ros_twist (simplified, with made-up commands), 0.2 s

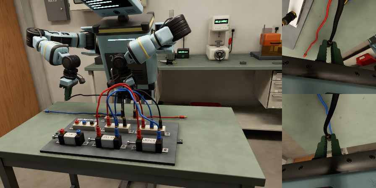R 387 -263 100, 0 -30 -96, 100 0 0, 12. L 373 126 100, -11 27 -96, -92 -39 0, 12. Base. Camera 1329 388 478, -91 -22 -34, -21 98 -6

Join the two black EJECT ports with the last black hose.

right_twist: {linear: {x: 0.077, y: 0.066, z: 0.060}, angular: {x: 0.56, y: 0.01, z: 0.00}}
right_gripper: {position: 0.000}
left_twist: {linear: {x: 0.026, y: -0.010, z: 0.063}, angular: {x: -0.49, y: -0.19, z: 0.46}}
left_gripper: {position: 0.000}
cmd_vel: {linear: {x: 0.000, y: 0.000}, angular: {z: 0.00}}
